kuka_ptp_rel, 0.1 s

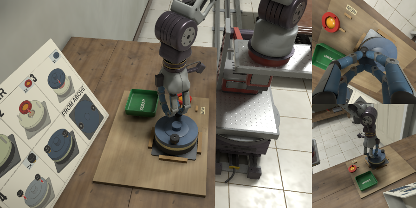R joints 37 30 101 0 48 -71, 745 -335 104, 0 0 -100, 83 56 0, 6, tips 19 -10 144, 18 13 145, -18 7 142, -18 -6 142. Torso joints 351. Base. Camera 1399 -283 720, -73 -11 -67, -15 99 0

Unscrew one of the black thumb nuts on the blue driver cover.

PTP_REL {A1 0.08, A2 -0.24, A3 -0.15, A4 0.00, A5 0.39, A6 -0.08}
GRIP(5.5)
SET_thumb({thumb_x 0.0, thumb_y -7.4, thumb_z 3.5})
SET_index({index_x 0.0, index_y 13.7, index_z 5.8})
SET_middle({middle_x 0.0, middle_y 10.3, middle_z 4.9})
SET_ring({ring_x 0.0, ring_y -10.9, ring_z 4.9})
